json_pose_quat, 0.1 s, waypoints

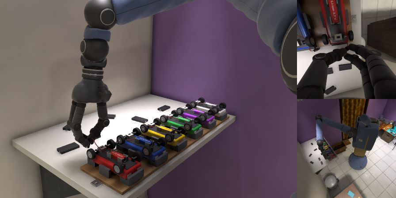R 507 -578 884, 9 15 -98, 76 62 16, 0, tips 0 -10 175, 15 14 178, -15 2 174. Base. Camera 356 109 1231, -4 -95 -31, -100 3 3
{"arm": {"position": [0.507, -0.578, 0.884], "rotation": [0.006, 0.424, 0.901, 0.088], "gripper": 0.000, "thumb": [0.000, -0.010, 0.175], "index": [0.015, 0.014, 0.178], "middle": [-0.015, 0.002, 0.174]}, "base": [0.000, 0.000, 0.000]}

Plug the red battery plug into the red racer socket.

{"arm": {"position": [0.497, -0.583, 0.899], "rotation": [0.005, 0.510, 0.857, 0.074], "thumb": [0.000, 0.004, 0.168], "index": [0.015, -0.003, 0.171], "middle": [-0.015, -0.003, 0.172]}, "base": [0.000, 0.000, -0.001]}
